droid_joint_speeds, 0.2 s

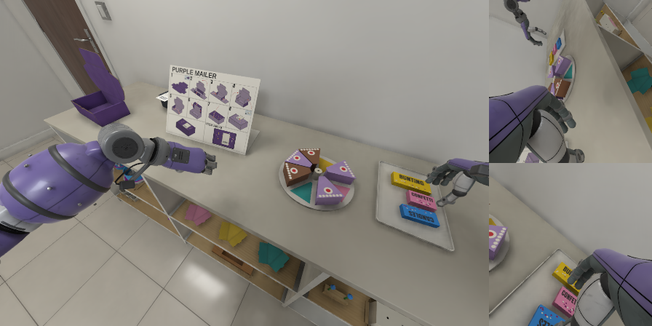R joints 17 57 25 104 47 -75 20, 443 -518 129, 0 0 -100, 93 -38 0, 61, tips 15 9 124, 21 85 125, 4 85 125, -12 86 121. L joints 64 50 -43 110 75 -57 -65, 522 135 125, 54 -3 -84, 8 100 2, 34, tips 15 -22 124, 21 -71 125, 4 -71 125, -12 -71 121. Torso joints 438. Base. Head 0 46. Camera 164 0 522, 70 0 -72, 0 -100 0

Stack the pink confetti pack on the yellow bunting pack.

[-0.21, 0.01, 0.11, 0.00, 0.13, 0.35, -0.65, 0.27, 0.000, -0.035, 0.000, 0.000, 0.034, 0.000, 0.000, 0.034, 0.000, 0.000, 0.034, 0.000, 0.00, 0.00, 0.00, 0.01, 0.00, 0.00, 0.01, 0.64, 0.000, 0.000, 0.000, 0.000, 0.000, 0.000, 0.000, 0.000, 0.000, 0.000, 0.000, 0.000, 0.000, 0.000, 0.000, 0.00, 0.00, 0.00]
